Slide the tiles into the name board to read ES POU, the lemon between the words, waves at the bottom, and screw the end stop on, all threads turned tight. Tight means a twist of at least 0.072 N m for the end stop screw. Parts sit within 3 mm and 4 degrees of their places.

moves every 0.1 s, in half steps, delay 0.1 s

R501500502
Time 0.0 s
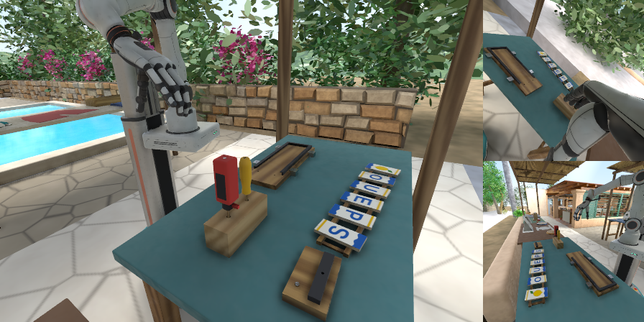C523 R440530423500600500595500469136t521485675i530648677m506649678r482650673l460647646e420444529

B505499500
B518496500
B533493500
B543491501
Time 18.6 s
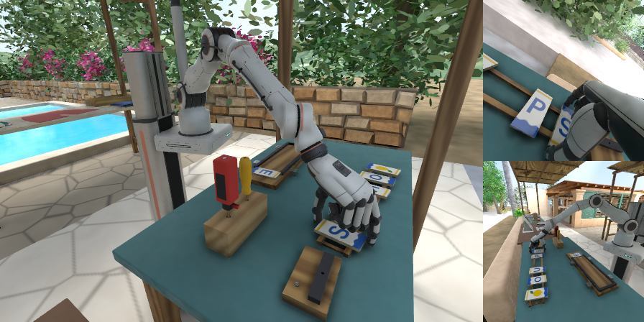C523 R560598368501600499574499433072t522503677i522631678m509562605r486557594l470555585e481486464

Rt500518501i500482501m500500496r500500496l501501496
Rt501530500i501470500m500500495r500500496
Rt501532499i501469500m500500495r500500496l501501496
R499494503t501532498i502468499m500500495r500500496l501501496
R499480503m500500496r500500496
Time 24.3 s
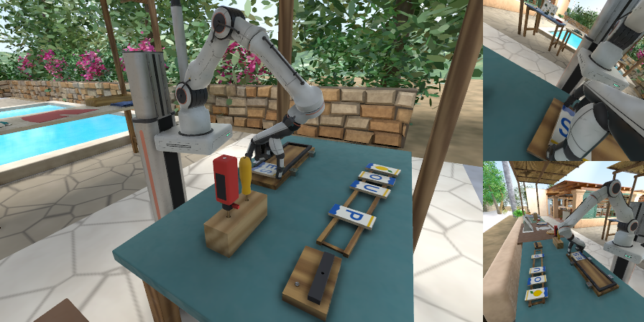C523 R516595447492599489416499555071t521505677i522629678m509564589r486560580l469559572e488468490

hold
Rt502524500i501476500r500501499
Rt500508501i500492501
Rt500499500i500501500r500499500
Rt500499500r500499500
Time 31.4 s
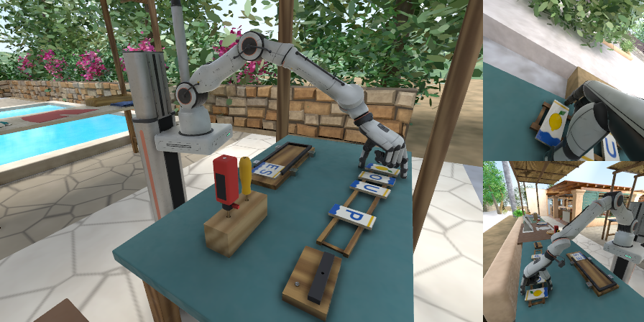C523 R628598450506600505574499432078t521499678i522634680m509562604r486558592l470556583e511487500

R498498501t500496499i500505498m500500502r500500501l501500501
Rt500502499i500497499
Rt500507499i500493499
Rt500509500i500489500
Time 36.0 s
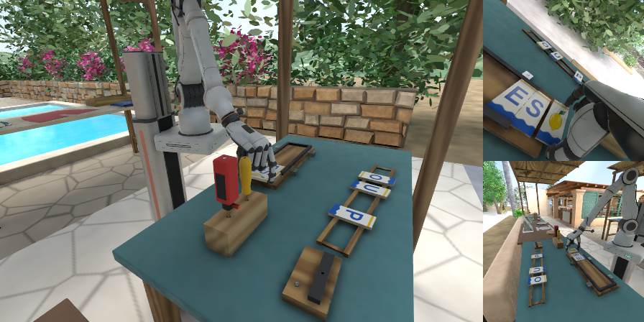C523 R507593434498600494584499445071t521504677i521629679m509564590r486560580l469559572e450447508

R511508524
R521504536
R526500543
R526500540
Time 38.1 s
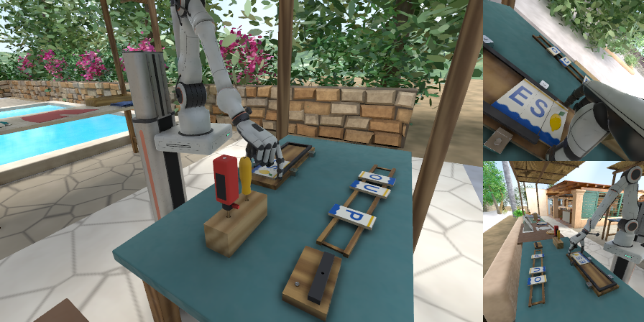C523 R515595448497600494584499445085t520495677i521639679m509563592r486560582l469558574e452446512

Rt501492498m500500509r500498507l500499505
Rm500500508r500500505l501500505
Rm500499507r500500503l500500502
Rr500500503l501500502
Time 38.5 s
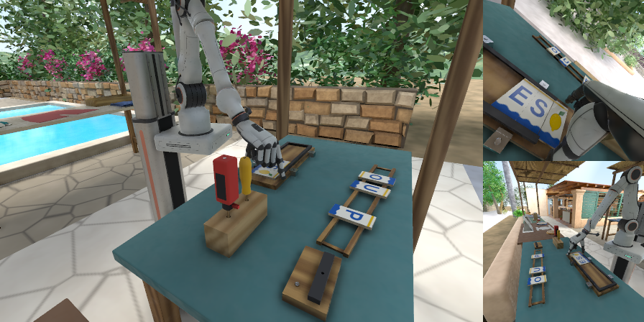C523 R515595448498600494584499445100t521484675i522647677m509562603r486558590l469557581e452446512

Rl500500502
Rr500499502l501500502
hold
Rl501499501
Rr500500501l500499501
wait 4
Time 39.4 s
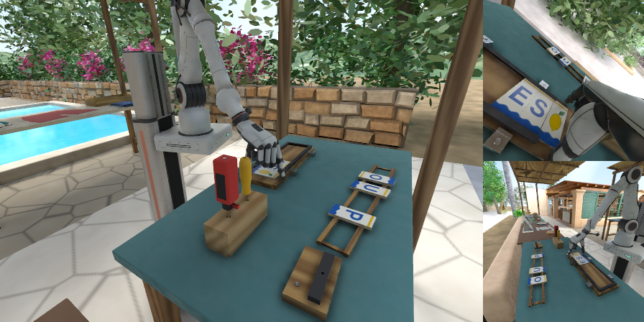C523 R515595448498600494584499445099t522484675i522647677m509561605r486557594l469555585e452446512

hold
R500498500
R500494500
R500492500
R499488503
R499482503
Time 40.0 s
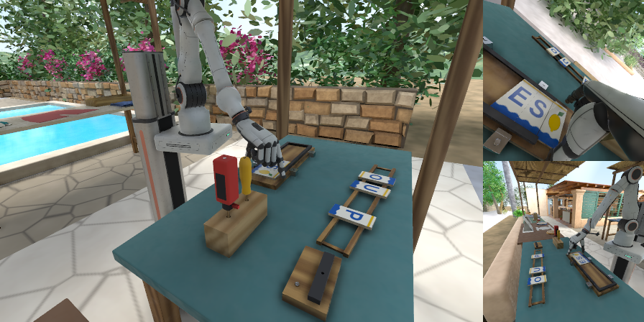C523 R515594448498600494584499445099t522484675i522647677m509561605r486557594l469555585e451446513

R504476495
R514472481
R531476463502502499500
R552482440502502496500
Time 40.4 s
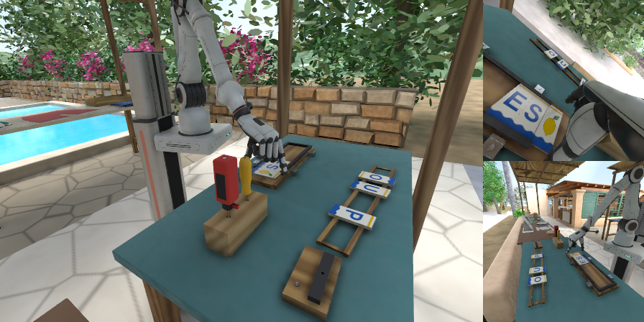C523 R519588443498600494583498445099t522484675i522647677m509561605r486557594l469555585e450445514

R562492426504502495500
R565494420504504495500
R563494421502506496500
R565492420501504494500
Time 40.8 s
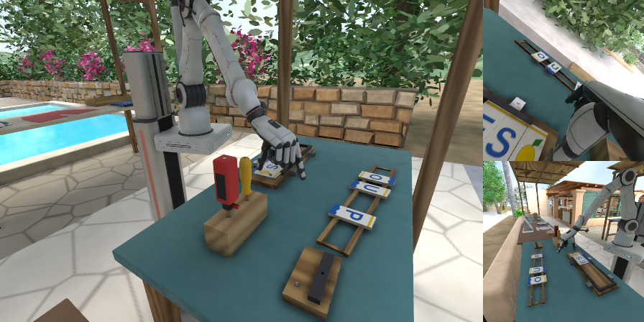C523 R533588427500600497582498442099t522484675i522647677m509561605r486557594l469555585e459450501

R564490422501504494500
R565490420501504494500
R566490419502504496500
R564490418502504496500
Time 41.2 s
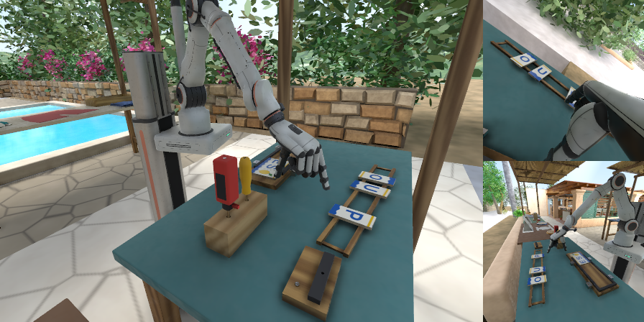C523 R546587410502600500580498441099t522484675i522647677m509561605r486557594l469555585e468458489

R564488418502504496500
R562488419502504496500
R564490418502504496500
R564494418502504496500
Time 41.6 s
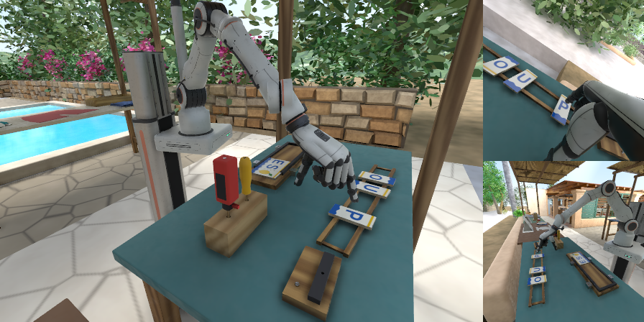C523 R560586392503600504579500439099t522484675i522647677m509561605r486557594l469555585e476469478

R554502429501504497500
R538512449499504496500
R523512473
R511504491
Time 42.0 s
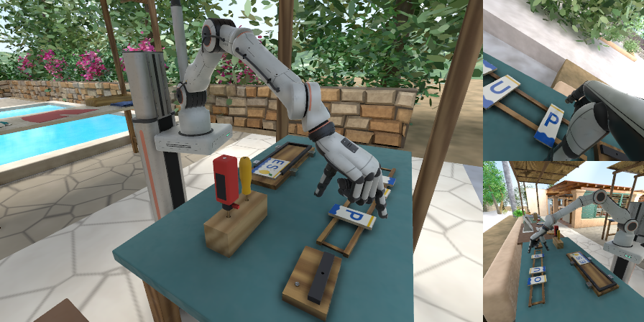C523 R569589379504600506577500437099t522484675i522647677m509561605r486557594l469555585e482481469

hold
hold
R499498503
R499500503500500500500
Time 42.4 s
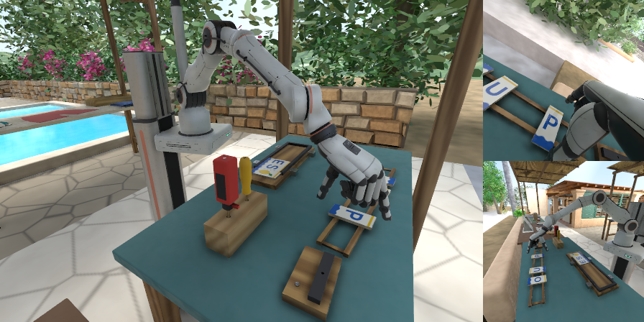C523 R569588379505600505577499437099t522484675i522647677m509561605r486557594l469555585e482481469

Rt500506501i500498500
R498514501t500510501i499495501
R498536501i499495501
R498546501
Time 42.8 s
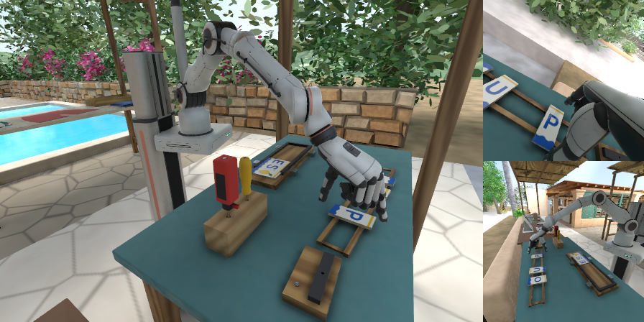C523 R569592379505600505577499437085t522493676i521636680m509561605r486557594l469555585e483483468

R499538503t500505501i500502499r500500499
R499520503t500499500i500505498r499500500
Rt500499500r499500500
R498498501i500510497r500501500
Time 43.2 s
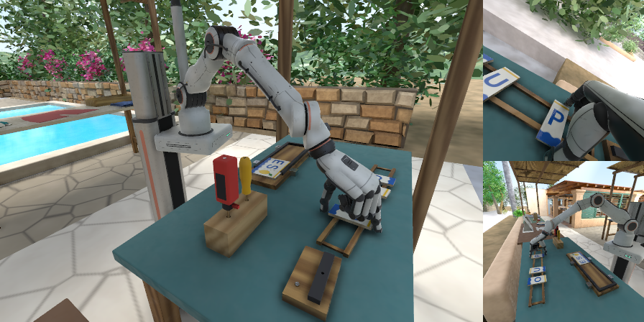C523 R569598379505600505577499437082t522494676i521634680m509561605r485557594l469555585e484485467

Ri500511496r501500500
Ri500507497
hold
Ri500504498
R499496503i500505498
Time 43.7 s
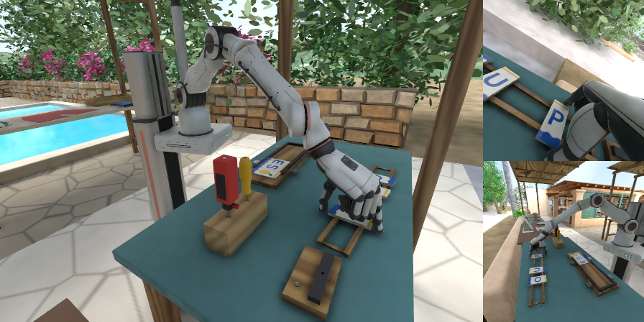C523 R569598379505600505577499437083t522494676i522635680m509561605r486557594l469555585e484485467

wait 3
Rt500505500i500504498
Rt500511500i500499498
Rt500513500i500497498
Rt500506500
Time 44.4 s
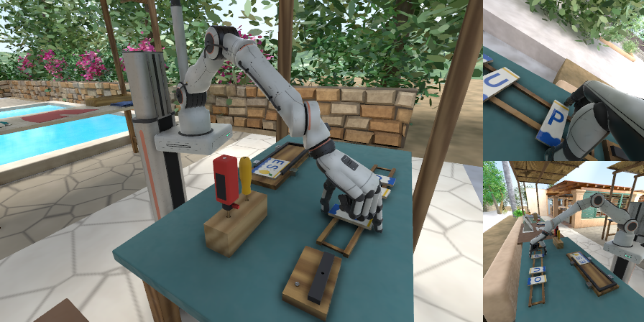C523 R569598379505600505577499437073t522503676i522633679m509561605r486557594l469555585e484485467

Ri500504499
Rt500513501i500491502m500500498r499500498l501500498
Rt501526500i501478503m500500495r500500496l501501496
Rt501533499i501469502r500500496
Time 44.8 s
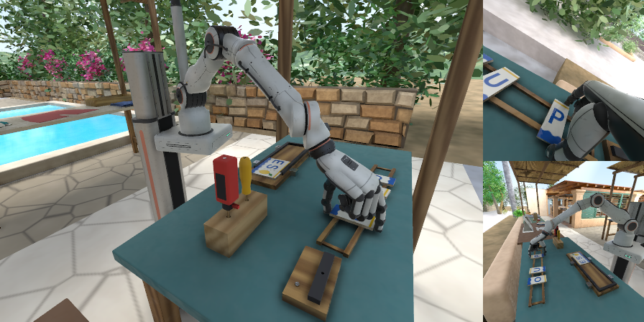C523 R569598379505600505577499437069t522507677i522633679m509562603r486557592l470556583e484485467

R498492504t501531498m500500495r500500496l501501496
R496476505t501532497i501469500m500500496r500500496l501501497
R488458510500498500500m500500496r500500496l501501497
R466446529498498501500m500500496r500501496l500501497
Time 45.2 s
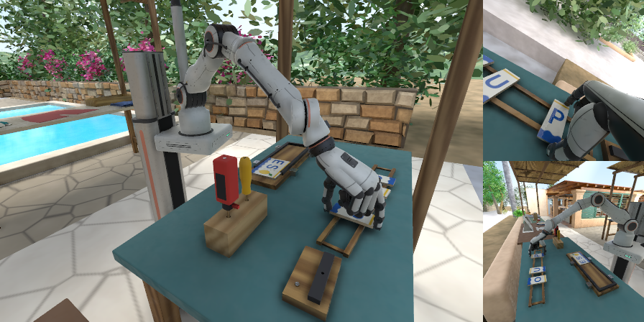C523 R568594380505600505578499437068t521508677i521633679m509562597r486557587l470557578e482482469

R445448550497498502500m500500496r500501496l500501497
R429466567497496502500t502531498m500500496r499501496l500501497
R421484573498496504500m500500496r499501496l500501497
R419496574499496506500
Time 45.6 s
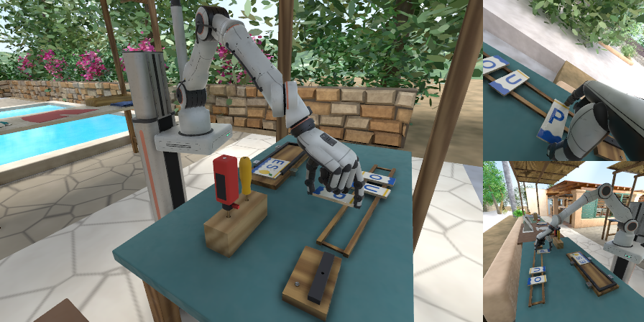C523 R554587393504600501579498438068t522508677i521633679m509562592r486558582l470559574e474466479

R419498574499496506500m500501497r500502498l500501498
R418500575499494506500
R416500576498494504500m500502498r500502499
R418500575498496504500
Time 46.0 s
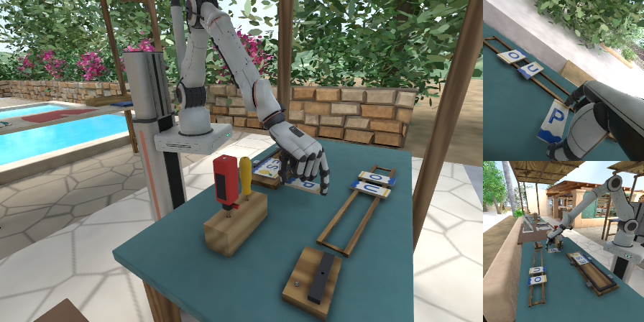C523 R537586408501600498581498441068t522508677i521633679m509563589r486560580l469560573e464455491

R418502575499496506500r499502499
R418502575499496506500
R419504574498496504500
R418510575498496504500
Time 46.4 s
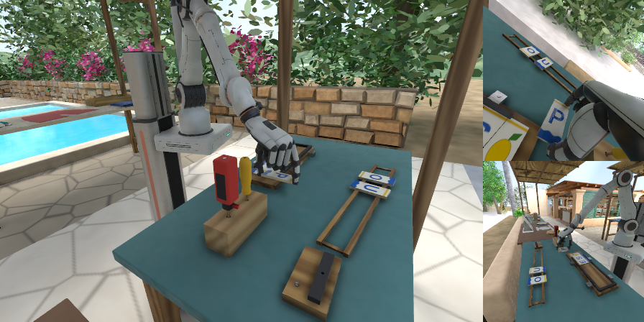C523 R520586424499600495582498443069t522508677i521633679m509564589r485561580l469560572e454448504

R425518568499496506500
R447532547501496504500
R470538527
R489526512
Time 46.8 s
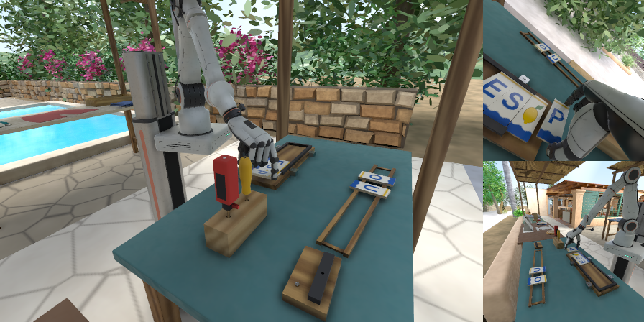C523 R508591434497600493583498445069t522508677i521632679m509564589r485561580l469560572e449446509

R498508504
hold
hold
hold
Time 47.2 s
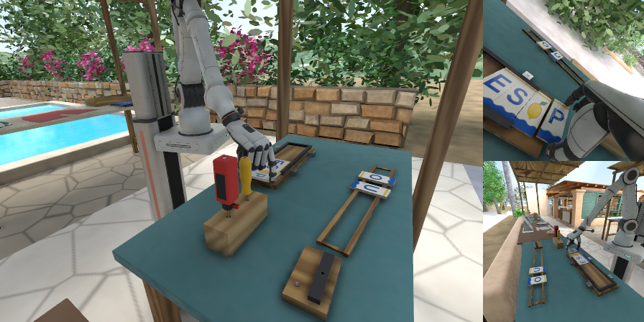C523 R507592435497600494583499445069t522508677i521632679m509564589r485561580l469560572e450446509

hold
R500500500
hold
hold
R496506505501500497500
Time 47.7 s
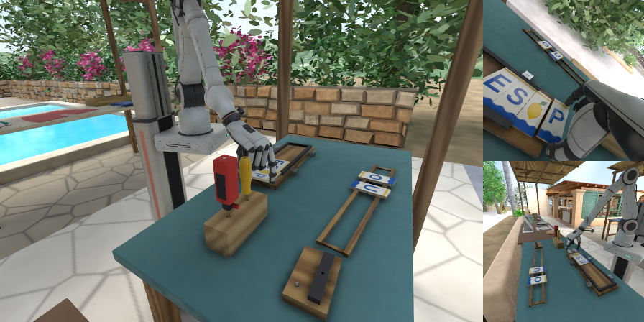C523 R507592435497600494583499445069t522508677i521632679m509564589r485561580l469560572e450446508

R496510512502500496500
R505510526t500532498
R518504536
R526502543
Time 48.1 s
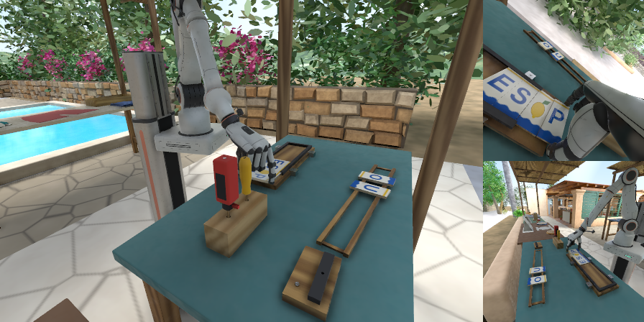C523 R508594438498600495583499445069t521508677i521632679m509564589r485561580l469560572e450446509

R526500540
R519504533
R511506521
R511504517t503532498
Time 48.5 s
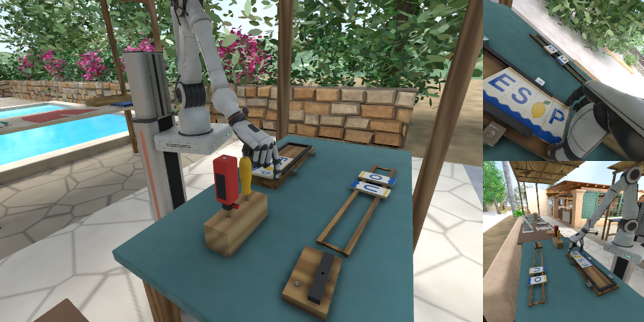C523 R513595446498600495583499445069t520508677i521632679m509564589r485561580l469560572e451446511

R511502517
R506502513
Rt506532498
hold
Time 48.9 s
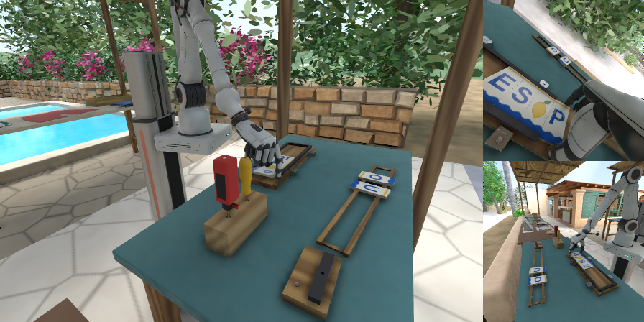C523 R515595448498600495583499445069t518508677i520632679m509564589r485561580l469560572e451446512

hold
Rt503518500i501483502
R499500503t500502500i500498500
Rt500499500i500501500
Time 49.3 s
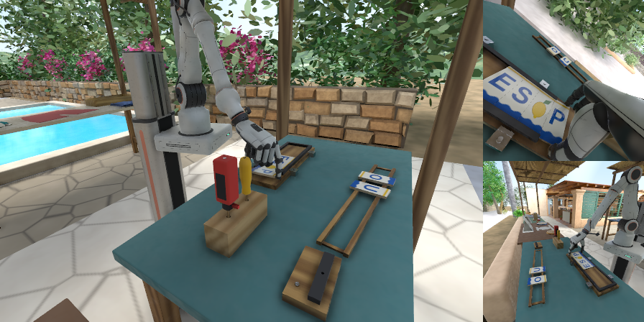C523 R515595448498600495584499445070t518507677i520633679m509564589r485561580l469560572e451446512

Rt500498500i500501500
Rt500498500i500501500
Rt500497500i500501500
Rt502487500i501503501m500499505r500499502l500499502
